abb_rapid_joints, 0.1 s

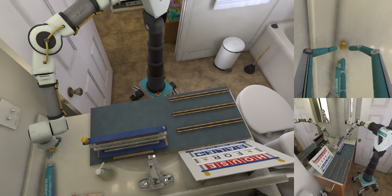R joints 28 87 -87 61 90 -40 -51, 131 -934 58, -20 -33 -92, 77 52 -35, 42, tips 0 -27 199, 24 13 199, -24 14 199. Torso joints 536. Base. Camera 639 -607 945, -38 28 -88, 66 75 -5
MoveAbsJ [28.0,87.0,-86.7,60.8,89.8,-40.2,-51.3], vmax, fine, tool0;
g_MoveTo 41.8;
Set_thumb [0.0,-27.3,199.4];
Set_index [23.6,13.4,199.4];
Set_middle [-23.7,14.0,199.5];
Set_torso [536.1];
Set_base [0.0,0.0,0.0];

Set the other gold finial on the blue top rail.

MoveAbsJ [27.3,87.1,-87.1,61.1,89.9,-39.4,-50.9], vmax, fine, tool0;
g_MoveTo 41.9;
Set_thumb [0.0,-27.6,199.3];
Set_index [23.7,13.4,199.4];
Set_middle [-23.8,14.0,199.4];
